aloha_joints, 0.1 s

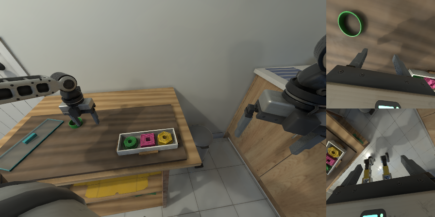R joints 97 40 -82 115 -80 99 -104, 378 -129 1039, 0 0 -100, 0 -100 0, 110. L joints 77 94 -93 100 88 -74 38, 327 509 875, 0 0 -100, 52 -85 0, 72. Torso joints 411. Base. Camera 117 34 1293, 69 30 -66, 40 -92 0
[1.337, 1.635, -1.618, 1.743, 1.542, -1.295, 0.658, 0.66, 1.698, 0.701, -1.429, 1.999, -1.388, 1.731, -1.822, 1.00, 0.411, 0.000, 0.000, 0.000]

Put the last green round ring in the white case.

[1.319, 1.629, -1.603, 1.558, 1.590, -1.289, 0.472, 0.66, 1.698, 0.701, -1.429, 1.999, -1.388, 1.732, -1.822, 1.00, 0.411, 0.000, 0.000, 0.000]
